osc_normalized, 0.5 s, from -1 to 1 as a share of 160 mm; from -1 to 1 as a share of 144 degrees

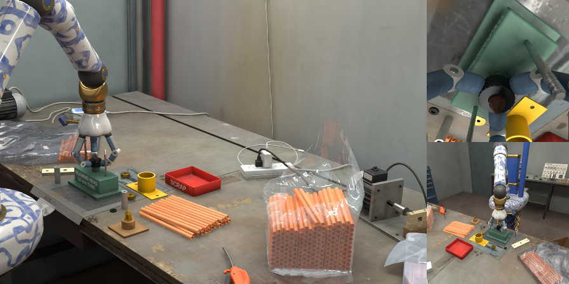R 483 202 69, 0 0 -100, 100 6 0, 27, tips 0 -22 132, 18 10 132, -19 11 132. Base. Camera -387 -1312 718, 61 72 -32, 77 -64 2

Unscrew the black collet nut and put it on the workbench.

[0.000, 0.002, 0.018, 0.000, 0.000, 0.041, 0.84, 0.000, 0.043, -0.022, -0.047, -0.029, -0.034, 0.049, -0.025, -0.033, 0.000, 0.000, 0.000]
